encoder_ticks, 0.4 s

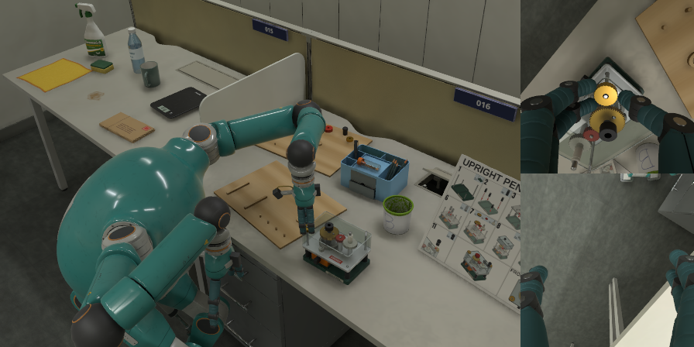R joints 136 101 -67 132 125 -102 -23, 343 -265 225, 0 0 -100, 0 100 0, 126, tips 0 -75 146, 12 74 147, -12 74 147. L joints 115 61 -59 118 -82 100 -172, 445 102 131, 5 -2 -100, -23 97 -3, 22, tips 0 21 145, 12 -20 147, -12 -18 147. Torso joints 318. Base. Camera 731 -1062 1196, -27 76 -59, 96 28 -7
3591,3192,1287,3550,3472,883,1785,126,0,-75,146,12,74,147,-12,74,147,3358,2739,1382,3395,1120,3189,92,22,0,21,145,12,-20,147,-12,-18,147,318,0,0,2048

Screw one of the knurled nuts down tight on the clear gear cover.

3591,3192,1287,3550,3472,883,1785,126,0,-75,146,12,74,147,-12,74,147,3358,2739,1382,3395,1120,3189,92,31,0,24,145,12,-23,147,-12,-23,147,318,0,0,2048
